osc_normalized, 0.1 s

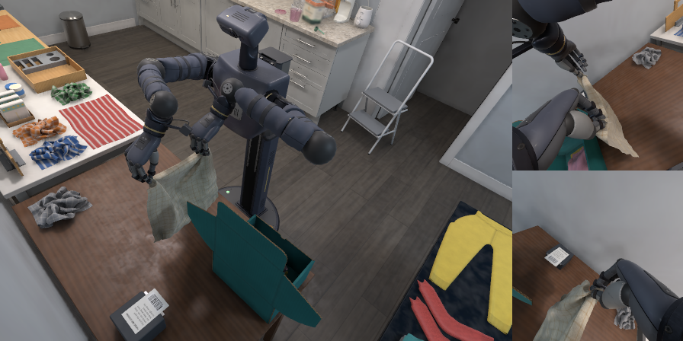R 602 167 374, 0 5 -100, 99 14 0, 0, tips 14 44 124, 21 53 126, 6 51 125, -12 47 122, -28 49 110. L 405 156 373, 0 -5 -100, -100 3 0, 0, tips 16 -41 124, 22 -53 126, 8 -51 125, -13 -47 122, -27 -49 109. Base. Camera 868 768 1057, -55 -44 -71, -70 71 11

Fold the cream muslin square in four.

[0.001, -0.022, -0.041, 0.000, 0.000, 0.000, 1.00, 0.000, 0.000, 0.000, 0.000, 0.000, 0.000, 0.000, 0.000, 0.000, 0.000, 0.000, 0.000, 0.000, 0.000, 0.000, -0.002, -0.016, -0.032, 0.000, 0.000, 0.000, 1.00, 0.000, 0.000, 0.000, 0.000, 0.000, 0.000, 0.000, 0.000, 0.000, 0.000, 0.000, 0.000, 0.000, 0.000, 0.000, 0.000, 0.000, 0.000]
